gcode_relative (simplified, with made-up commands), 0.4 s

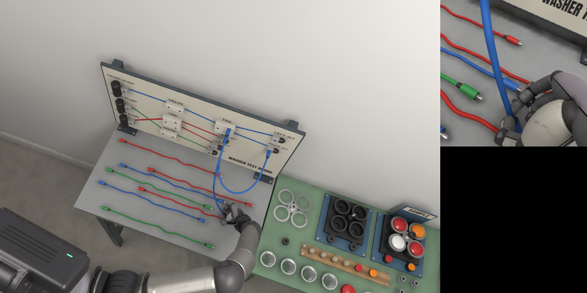R 423 -416 29, -7 54 -84, 98 -13 -16, 0, tips 15 31 90, 16 46 92, 5 37 53, -8 35 48. Base. Camera 4 -310 1443, 45 -3 -89, 15 -98 11

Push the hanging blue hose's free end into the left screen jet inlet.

G91 G1 X-20.1 Y-21.2 Z37.1 A-1.5 B8.0 C21.1 S0.0
M100 (index) 0.0 -0.9 -0.9
M100 (ring) 0.0 1.0 -0.9
